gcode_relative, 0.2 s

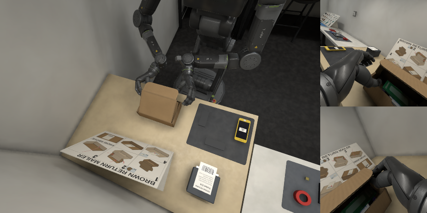R 532 -154 906, 83 42 -36, 53 -80 29, 0, tips 19 37 124, 21 53 126, 4 50 124, -13 54 121, -27 49 109. L 468 43 906, 91 -16 -39, -29 -91 -30, 62, tips 15 -8 125, 21 -86 125, 4 -85 125, -12 -86 122, -26 -85 110. Base. Camera 764 217 1637, -27 -31 -91, -50 86 -14

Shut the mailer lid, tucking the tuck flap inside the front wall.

T2 G91 G1 X-9.7 Y23.7 Z11.1 A1.2 B4.7 C-4.8 S62.6
